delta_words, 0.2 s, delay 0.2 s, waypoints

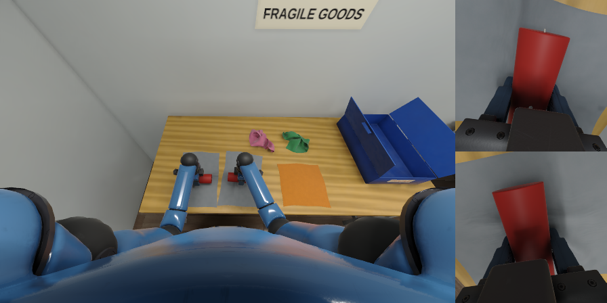R 81 837 338, 1 100 0, 10 0 100, 55. L -174 837 334, 1 100 0, -1 0 -100, 53. Base. Head 0 58. Camera 866, 0 85 53, 100 0 0

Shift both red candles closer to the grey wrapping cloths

R left 1 down 6 tipaway 0 close 8 L down 5 near 1 tipaway 0 close 8 B500500500
